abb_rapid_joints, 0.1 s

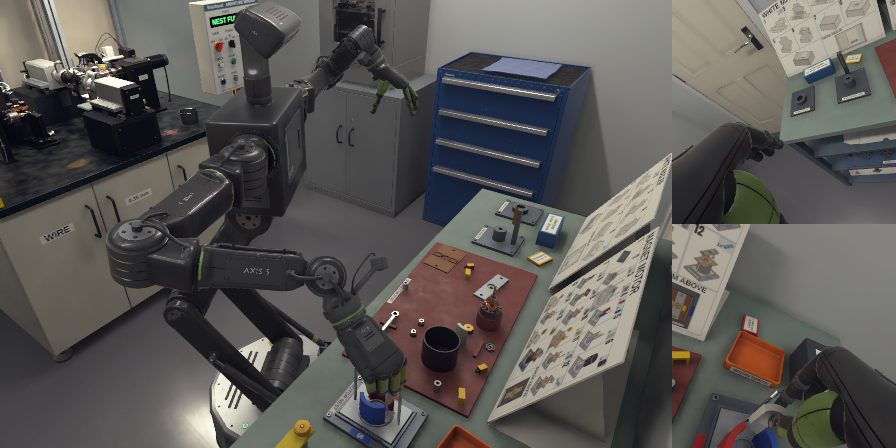R joints 86 105 -95 117 50 -55 70, 377 -546 117, 15 3 -99, 74 -67 9, 0, tips 15 38 125, 16 56 126, 6 45 65, -10 42 57, -22 41 52. L joints 84 82 -41 136 91 -98 52, 333 302 306, 0 0 -100, -100 0 0, 96, tips 15 12 123, 21 -106 124, 4 -106 125, -13 -107 122, -28 -104 102. Torso joints 434. Base. Camera 376 -1083 775, -13 84 -53, 99 15 -1
T_ROB_R: MoveAbsJ [85.9,105.5,-95.2,116.7,50.4,-54.7,70.3], vmax, fine, tool0;
T_ROB_R: g_MoveTo 0.0;
T_ROB_R: Set_thumb [14.9,38.4,124.7];
T_ROB_R: Set_index [16.0,56.0,125.8];
T_ROB_R: Set_middle [6.4,44.8,64.9];
T_ROB_R: Set_ring [-10.3,42.3,57.4];
T_ROB_R: Set_little [-21.8,41.4,51.8];
T_ROB_L: MoveAbsJ [84.2,82.4,-41.3,136.2,90.9,-98.1,51.6], vmax, fine, tool0;
T_ROB_L: g_MoveTo 96.0;
T_ROB_L: Set_thumb [15.0,12.0,123.1];
T_ROB_L: Set_index [21.1,-105.7,124.2];
T_ROB_L: Set_middle [4.0,-106.2,125.3];
T_ROB_L: Set_ring [-12.6,-106.9,121.5];
T_ROB_L: Set_little [-28.2,-104.4,102.2];
Set_torso [433.5];
Set_base [0.0,0.0,0.0];

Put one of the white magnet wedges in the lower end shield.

T_ROB_R: MoveAbsJ [85.7,104.8,-95.3,116.2,50.5,-55.4,70.7], vmax, fine, tool0;
T_ROB_R: Set_thumb [16.1,47.0,121.6];
T_ROB_R: Set_index [17.0,47.8,123.1];
T_ROB_R: Set_middle [6.4,44.3,65.0];
T_ROB_R: Set_ring [-10.5,41.7,57.3];
T_ROB_R: Set_little [-21.4,41.0,52.0];
Set_base [0.1,0.1,0.0];
